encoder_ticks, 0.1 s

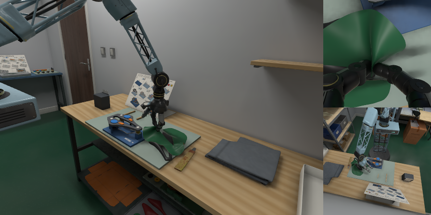R joints 13 51 -13 102 26 31 -107, 674 -251 72, 1 5 -100, 46 89 5, 0, tips 0 -19 178, 30 124 158, 0 3 171, -30 125 157. Torso joints 584. Base. Camera -36 -726 514, 79 50 -36, 55 -84 4
2201,2623,1899,3209,2339,2400,833,0,0,-19,178,30,124,158,0,3,171,-30,125,157,584,0,0,2048

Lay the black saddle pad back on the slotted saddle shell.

2203,2625,1905,3206,2331,2399,821,0,0,-13,176,30,125,156,0,-9,164,-30,124,158,584,0,0,2048
